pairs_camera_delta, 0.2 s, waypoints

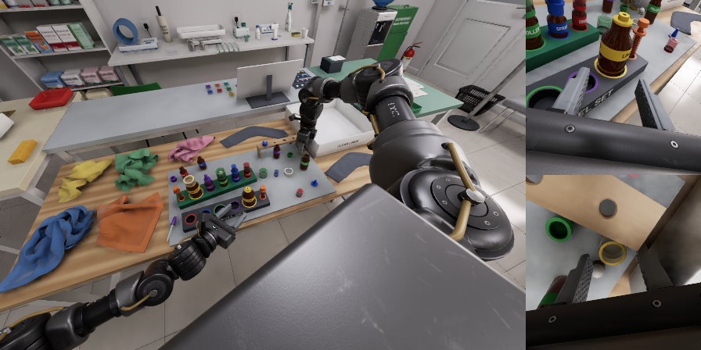R 197 -135 867, 1 63 78, 50 -67 54, 52. L -94 130 614, 49 -44 76, 86 40 -33, 57. Base. Head -36 51. Camera 635, 0 -63 -78

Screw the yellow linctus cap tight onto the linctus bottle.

R: position x=-2 y=+11 z=+14 rotation rx=+0.0 ry=-0.1 rz=+0.0 | L: position x=+0 y=+0 z=+0 | base forward=+0 left=+0 turn_left=+0.0 | head pan=+0.8 tilt=+0.1
